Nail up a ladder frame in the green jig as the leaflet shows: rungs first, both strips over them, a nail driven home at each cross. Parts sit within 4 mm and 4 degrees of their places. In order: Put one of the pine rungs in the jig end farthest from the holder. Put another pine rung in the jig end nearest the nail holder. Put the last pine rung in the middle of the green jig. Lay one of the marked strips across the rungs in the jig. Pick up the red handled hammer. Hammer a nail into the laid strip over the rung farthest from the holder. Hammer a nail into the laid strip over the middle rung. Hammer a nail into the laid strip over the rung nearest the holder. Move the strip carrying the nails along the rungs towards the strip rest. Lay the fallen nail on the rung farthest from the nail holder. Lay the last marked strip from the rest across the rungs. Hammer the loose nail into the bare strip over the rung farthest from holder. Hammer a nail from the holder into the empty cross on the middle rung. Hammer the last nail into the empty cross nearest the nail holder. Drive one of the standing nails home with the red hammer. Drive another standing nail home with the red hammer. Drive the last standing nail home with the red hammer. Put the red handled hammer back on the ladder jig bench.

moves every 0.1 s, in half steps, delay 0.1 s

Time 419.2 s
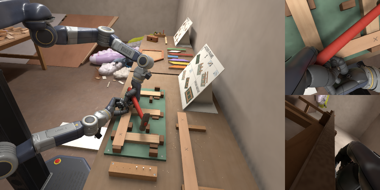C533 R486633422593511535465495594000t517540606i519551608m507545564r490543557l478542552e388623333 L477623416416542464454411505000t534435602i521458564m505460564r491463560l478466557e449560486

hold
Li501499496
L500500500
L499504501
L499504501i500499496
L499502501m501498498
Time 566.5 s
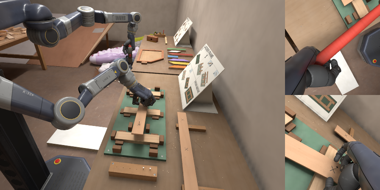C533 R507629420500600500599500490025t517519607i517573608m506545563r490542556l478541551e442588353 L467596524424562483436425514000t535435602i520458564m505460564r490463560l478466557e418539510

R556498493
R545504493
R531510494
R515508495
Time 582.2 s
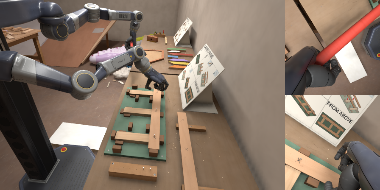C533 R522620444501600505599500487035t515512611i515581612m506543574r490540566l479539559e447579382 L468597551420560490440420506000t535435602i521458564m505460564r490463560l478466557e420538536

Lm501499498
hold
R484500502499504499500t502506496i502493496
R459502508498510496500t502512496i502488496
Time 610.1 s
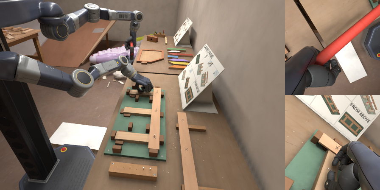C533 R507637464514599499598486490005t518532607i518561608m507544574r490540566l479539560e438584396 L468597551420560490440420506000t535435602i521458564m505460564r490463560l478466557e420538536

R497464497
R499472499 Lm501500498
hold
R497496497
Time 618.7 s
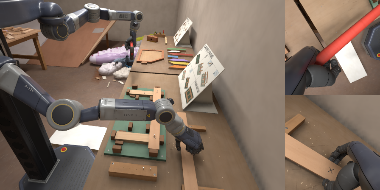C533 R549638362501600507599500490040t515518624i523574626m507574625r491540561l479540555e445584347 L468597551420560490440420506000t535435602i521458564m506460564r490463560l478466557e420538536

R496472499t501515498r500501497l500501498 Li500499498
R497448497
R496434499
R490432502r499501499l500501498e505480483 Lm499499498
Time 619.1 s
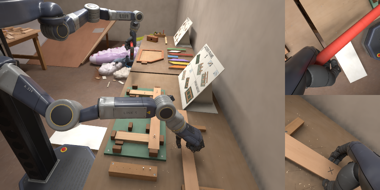C533 R549633361501600507599500490040t515518624i523573626m506573625r491541558l479540553e445583345 L468597551420559490440420506000t535435602i521458564m506460564r490463560l478466557e420538536

R472438506 Ll500493491
R451450514
R433472521r500501499
R421488527501498501500
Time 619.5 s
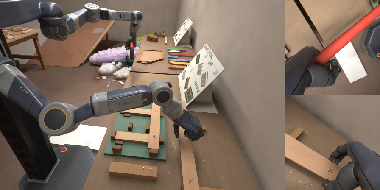C533 R544619364501600507599500490040t515518624i523573626m506573625r490541557l478541551e443584339 L468597551420559490440420506000t535435602i521458564m505460564r490463560l478466557e420538536

R422496536
R425500544 Li500498497m500499498
R429502551 Ll499493490
R435504557 Lm501499498
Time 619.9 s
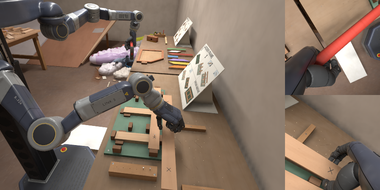C533 R528618372501600507600499490040t515518624i523573626m506573625r490542556l478541551e435594336 L468597551420560490440420506000t535435602i521458564m505460564r490463560l478466557e420538536

R439504561e486520512
R441506565e492516514
R442506564
R442504564
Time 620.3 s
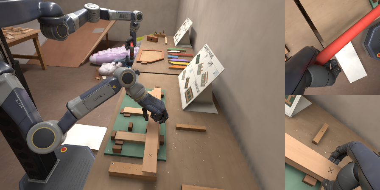C533 R514619386501600507600500490040t515518624i523573626m506573625r490542556l478541551e431599339 L468597551420560490440420506000t535435602i520458564m506460564r490463560l478466557e420538536

R442502564 Li500499497
R442504564
R443504562 Lm499499498
R442504564
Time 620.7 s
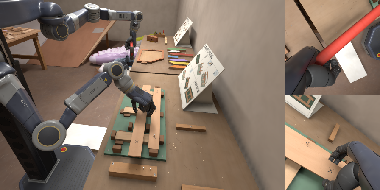C533 R502620400501600507600500490040t515518624i523573626m506573625r490542556l478541551e429603344 L468597551420560490440420506000t535435602i520458564m506460564r490463560l478466557e420538536

R442504564e503504528 Ll500493490
R443506562e503502528
R452516553e498506528
R460530542e492512523
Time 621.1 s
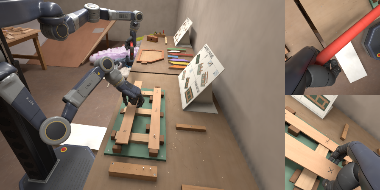C533 R490621415501600507600500490040t515518624i523573626m506573625r490542556l478541551e429605351 L468597551420560490440420506000t535435602i520458564m505460564r490463560l478466557e420538536

R475536523e488514510
R489534509e487512502 Lm500500498
R497520500 Lm501500498
R500506497
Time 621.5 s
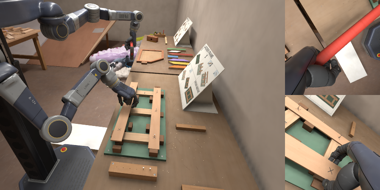C533 R485629421500600507600500490040t515518624i523573626m506573625r490542556l478541551e427608354 L468597551420560490440420506000t535435602i520458564m505460564r490463560l478466557e420538536

hold
Lm500499498
R497500497
R499506499
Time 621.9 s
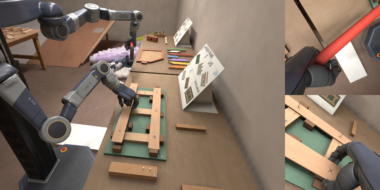C533 R485630421500600507600500490040t515518624i523573626m506573625r490542556l478541551e426608354 L468597551420560490440420506000t535435602i520458564m506460564r490463560l478466557e420538536

R501514499500498500500
R501516499 Li501499497
R500512497
hold
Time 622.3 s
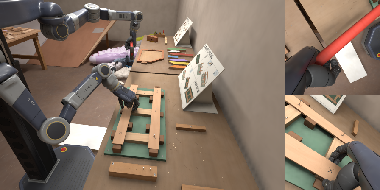C533 R485633421500600507600501491040t515518625i523573626m506573625r490542556l478541551e425609353 L468597551420560490440420506000t535435602i521458564m506460564r490463560l478466557e420538536

hold
R496502499t500514498i499494499r500501500 Lm499498498
Rt500506499i500497499m500497499 Li500498497
Rt500499500i500501500m500501500r500499500
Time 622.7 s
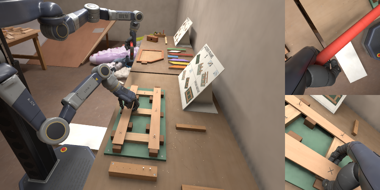C533 R485633421501600507600500491040t515518625i523573626m506573625r490543556l478541551e425609353 L468597551420560490440420506000t535435602i521458564m505460564r490463560l478466557e420538536

Rt500498500i500502500m500502500r500499500
Rt500498500i500503500m500503500 Lm500499498
Rt500497500i500504500m500505501
R499500499t500494500i500507500m500509501r500499502l500499502
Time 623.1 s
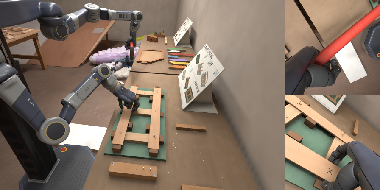C533 R485633421500600507600500491045t515515625i523576625m506574624r490542556l478541551e425609353 L468597551420560490440420506000t535435602i521458564m505460564r490463560l478466557e420538536

Rt500496500m500510501r500499506l500498505
Rm500510501l500499504 Li500498497
Rm501508501 Lm501499498
Rr500500502l500500502
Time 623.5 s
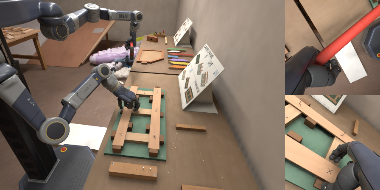C533 R485633421500600507600500491056t515511625i523582625m506582624r490541562l478540555e425609353 L468597551420560490440420506000t535435602i521458564m505460564r490463560l478466557e420538536

Rt500501500r500500502
Rr500500502
Rm500503502r500500502l501500502 Lm500499498
Rr500500502
Rm500502502
R499488499m500502501l500500501 Li500499497l499494490
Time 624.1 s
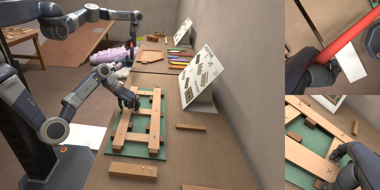C533 R485633421501600507600500491057t515511625i523582625m507584626r490541565l479540558e425609353 L467597551420560490440420506000t535435602i521458564m506460564r490463560l478466557e420538536

R499470499 Lm499499498
R499450499m500499500l500499501
R497440497m500497499
R497448497 Ll500493490
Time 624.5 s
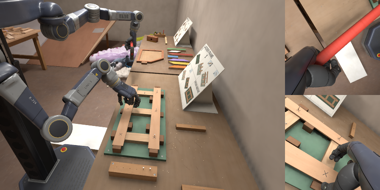C533 R486625421500600507600500491057t515511625i523582625m507585626r490541566l479539559e427607354 L468597551420559490440420506000t535435602i521458564m505460564r490463560l478466557e420538536

R499462499m500498499
R499478499
R497490497 Lm500499498
Re506494497
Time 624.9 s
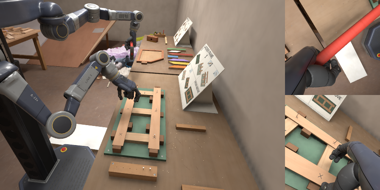C533 R485619421500600507600500491056t515511625i523582625m507583625r490541566l479539560e431604355 L468597551420560490440420506000t535435602i521458564m505460564r490463560l478466557e420538536

hold
hold
hold
Rt500499500i500502500m500498500 Lm501499498
Rt500493501i498509501m499485493
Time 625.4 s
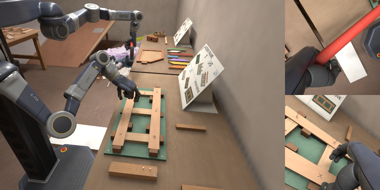C533 R485619421500600507600501491056t515511625i523582625m507583625r490541566l479539560e432603355 L468597551420560490440420506000t535435602i521458564m505460564r490463560l478466557e420538536

Rt500484500i495516500m498470477
Rt500480498i494516499m499467462
Rt500484498i494513498m501479463
hold
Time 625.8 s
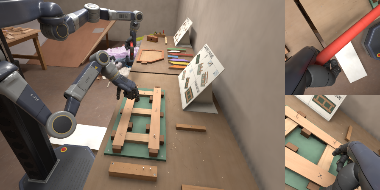C533 R485619421500600507600501491066t515493624i518601625m505547593r490541566l479539560e432603355 L468597551420560490440420506000t535435602i521458564m506460564r490463560l478466557e420538536

Ri498503499m501497491 Lm500499498
Rm501500494 Lm499499498
hold
R501498501t500509501i500496501
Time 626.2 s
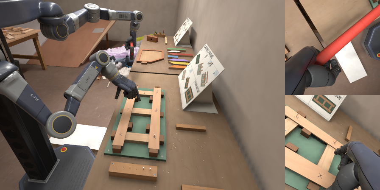C533 R485619421500600507600501491071t515488623i515605624m506543576r490541566l479539560e432603355 L468597551420560490440420506000t535435602i521458564m505460564r490463560l478466557e420538536

R509500520499500499500t500516501i500489501
R518504542497500494500t500515498i500488501
R527506559496500493500t500512492i500487494
R533504567496500493500t501512485i500487487
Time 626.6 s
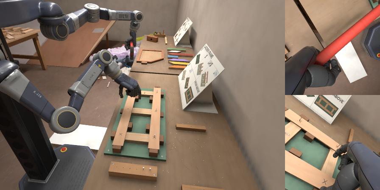C533 R489620428502600505600498491049t515505623i515593625m507544574r490541566l479539560e434601359 L468597551420560490440420506000t535435602i521458564m505460564r490463560l478466557e420538536

R534504571498502493500t501510486i501488484
R534506571498502493500t501511491i501490489
R533506570497500492500t501515496i501490495e518460562
R533504570497500492500t501514498i501490499e516458565 Lm501499499
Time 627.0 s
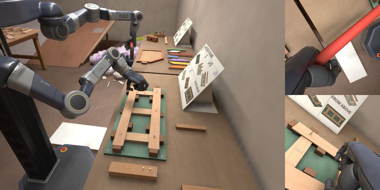C533 R497621444506600502599494491026t516519608i516575608m507544574r490541566l479539560e440595372 L468597551420560490440420506000t535435602i521458564m505460564r490463560l478466557e420538536

R533506570497500492500t501508499i502488500e507458571
R531508569497500492500i501493500 Li500498498
R527518559498500493500t500501500i500495500 Lm500499498
R519532543500500494500t500499500
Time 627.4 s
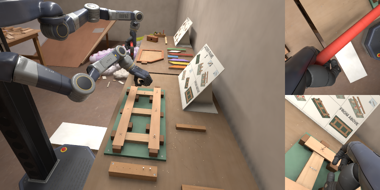C533 R505623459512599499599488491008t518530606i518563608m507544574r490541566l479539560e442585387 L468597551420560490440420506000t535435602i520458564m506460564r490463560l478466557e420538536

R512536522t500497499i501495498m500500499r500500499l500501499
R503532506t500503500i500498500m499500500r500499500l501500500
R500520497t500501500i500499500 Li500499497
R497506497500500497500t500504499i500498499m500500499r500500499l500500499
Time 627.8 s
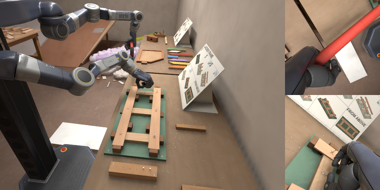C533 R508631464513599498599487491006t517531606i518560608m506544574r490540566l479539559e439583395 L468597551420560490440420506000t535435602i520458564m506460564r490463560l478466557e420538536

Rt500501500i500500499m500500501r500500501l500501500 Lm499499498
Rt500501499i500498499m501500500r500501500
R497500497t500500501i500501501m500500501r500500501l500500501
R497510497506500500500t500501501
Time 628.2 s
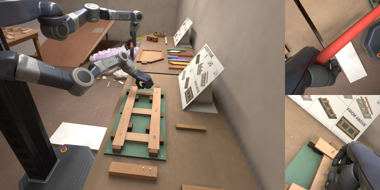C533 R508631464514599498599486491004t517533606i518559607m507543574r490540566l479540559e439583395 L468597551420560490440420506000t535435602i520458564m505460564r490463560l478466557e420538536

R496520496511500500500 Li501499497
R496522496511500500500 Lm500499498
R497522497508500500500
R497518497
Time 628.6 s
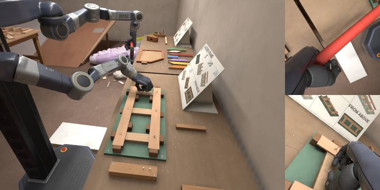C533 R508636464514599505599486490004t517533607i518560608m506543574r490540566l479539560e438586393 L468597551420560490440420506000t535435602i521458564m505460564r490463560l478466557e420538536

R497514497
Lm501499498
R497504497 Li500498497
hold
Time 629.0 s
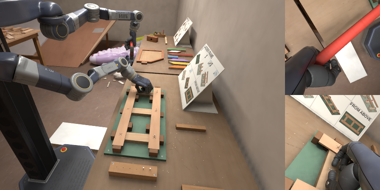C533 R508638464514599506599486490003t517534606i518560608m506543574r490540566l479539560e438588393 L467597551420560490440420506000t535435602i521458564m506460564r490463560l478466557e420538536

Rt501499501
Rt501500501i500499500 Lm500499498
R498506496t500504501i500495500
R498508496 Li500498497
Ri500495500 Lm499499498
Ri501495500
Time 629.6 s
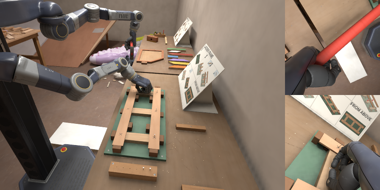C533 R508638464514599506599486490000t517538605i519556608m506543574r490540566l479539560e438588393 L467597551420560490440420506000t535435602i521458564m506460564r490463560l478466557e420538536

hold
Rt500501501i500497500
Rt500502501
Li500499497m500499498
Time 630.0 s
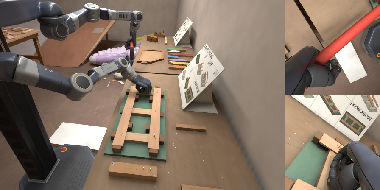C533 R508638464514599506599486490000t517540605i519552608m506543574r490540566l479539560e438588393 L468597551420560490440420506000t535435602i521458564m505460564r490463560l478466557e420538536

Rt500503501
Rt501500500i501497499r500500499l500500499
Rt501502498i501495497m500500497r500500497l500500497
Rl501500497
